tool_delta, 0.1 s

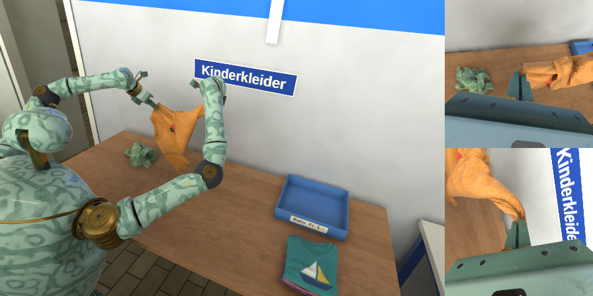R -6 381 1002, 4 57 82, 25 -80 54, 2. L -291 464 1137, 51 74 44, 69 -4 -72, 3. Base. Camera 1665, 3 51 86, 100 -6 0

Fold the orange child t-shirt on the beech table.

R510508477490501497498 L489506492500501500497 B500500500
